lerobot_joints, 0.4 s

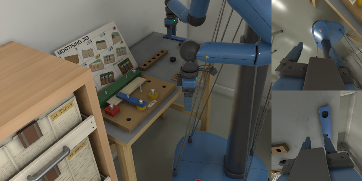R joints 58 11 85 0 -97 -34, 304 -577 847, 0 1 -100, -42 -91 -1, 46. L joints 1 -51 145 0 -94 -1, 139 216 925, 0 0 -100, 0 -100 0, 94. Torso joints 756. Base. Camera 93 1064 1596, 24 -78 -58, -97 -22 -11
{"right_j1.pos": 58.4, "right_j2.pos": 11.3, "right_j3.pos": 85.1, "right_j4.pos": 0.3, "right_j5.pos": -96.9, "right_j6.pos": -33.8, "right_grip.pos": 48, "left_j1.pos": 0.6, "left_j2.pos": -51.4, "left_j3.pos": 145.0, "left_j4.pos": 0.0, "left_j5.pos": -93.6, "left_j6.pos": -0.6, "left_grip.pos": 100, "t1.pos": 756.4, "forward.pos": 0.0, "left.pos": 0.0, "turn_left.pos": 0.0}

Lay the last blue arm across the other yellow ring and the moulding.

{"right_j1.pos": 61.9, "right_j2.pos": 16.2, "right_j3.pos": 76.5, "right_j4.pos": -0.1, "right_j5.pos": -92.8, "right_j6.pos": -37.3, "right_grip.pos": 48, "left_j1.pos": 1.0, "left_j2.pos": -51.4, "left_j3.pos": 145.0, "left_j4.pos": 0.0, "left_j5.pos": -93.6, "left_j6.pos": -1.0, "left_grip.pos": 100, "t1.pos": 756.4, "forward.pos": 0.0, "left.pos": -0.1, "turn_left.pos": 0.0}
